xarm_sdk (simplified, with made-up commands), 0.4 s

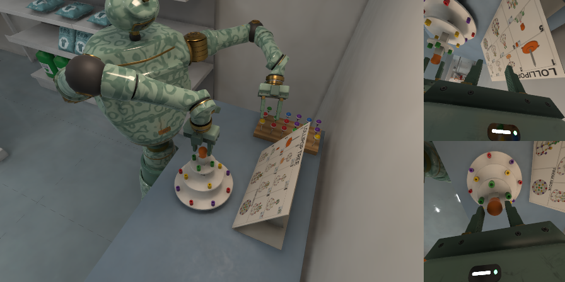R 409 29 253, -1 2 -100, 84 55 0, 45. L 438 330 280, 49 -49 -72, 70 72 -2, 50. Base. Camera 856 -257 892, -54 39 -74, 58 81 1
right.set_servo_cartesian([408.9, 28.9, 253.1, 179.8, -0.9, 123.1])
right.set_gripper_position(352)
left.set_servo_cartesian([437.6, 330.0, 279.9, -178.6, 43.7, 136.8])
left.set_gripper_position(384)
base.move(0.0, 0.0, 0.0)

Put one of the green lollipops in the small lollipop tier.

right.set_servo_cartesian([409.7, 18.2, 316.2, 179.8, -0.9, 123.0])
left.set_servo_cartesian([448.5, 385.3, 246.7, -179.1, 30.1, 146.2])
left.set_gripper_position(314)
